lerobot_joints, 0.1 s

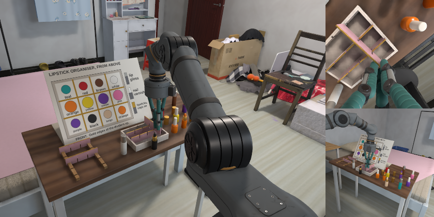R joints 10 12 63 51 -27 85 134, 643 -213 833, -12 0 -99, 1 -100 0, 7. Torso joints 718. Base. Camera -8 297 1375, 68 -55 -48, -60 -80 6
{"j1.pos": 9.6, "j2.pos": 12.5, "j3.pos": 63.5, "j4.pos": 51.4, "j5.pos": -27.1, "j6.pos": 84.7, "j7.pos": 134.0, "grip.pos": 5, "t1.pos": 718.2, "forward.pos": 0.0, "left.pos": 0.0, "turn_left.pos": 0.0}

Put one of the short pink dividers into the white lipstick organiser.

{"j1.pos": 8.6, "j2.pos": 13.8, "j3.pos": 62.8, "j4.pos": 53.7, "j5.pos": -25.9, "j6.pos": 81.8, "j7.pos": 135.2, "grip.pos": 0, "t1.pos": 718.2, "forward.pos": 0.0, "left.pos": 0.2, "turn_left.pos": 0.0}
